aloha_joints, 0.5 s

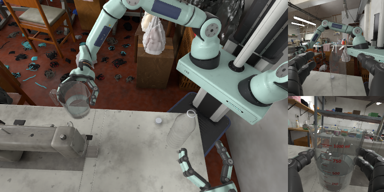R joints 34 53 -4 80 61 84 -83, 763 -372 211, 70 71 -8, 72 -69 6, 109, tips 0 -70 177, 15 63 178, -15 61 178. L joints 27 63 21 70 -14 131 -85, 559 138 266, -50 -87 5, -87 50 0, 116, tips 0 70 177, 15 -68 178, -15 -68 178. Torso joints 513. Camera 850 96 850, -42 -37 -83, -72 69 6
[0.475, 1.107, 0.369, 1.223, -0.252, 2.286, -1.484, 0.76, 0.000, 0.070, 0.177, 0.015, -0.068, 0.178, -0.015, -0.068, 0.178, 0.588, 0.918, -0.062, 1.403, 1.067, 1.468, -1.440, 0.71, 0.000, -0.070, 0.177, 0.015, 0.063, 0.178, -0.015, 0.061, 0.178, 0.513]

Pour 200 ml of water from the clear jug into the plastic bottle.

[0.476, 1.105, 0.369, 1.223, -0.251, 2.286, -1.483, 0.76, 0.000, 0.070, 0.177, 0.015, -0.069, 0.178, -0.015, -0.069, 0.178, 0.555, 0.724, -0.031, 1.745, 0.990, 1.477, -1.651, 0.62, 0.000, -0.042, 0.176, 0.015, 0.043, 0.177, -0.015, 0.042, 0.177, 0.513]
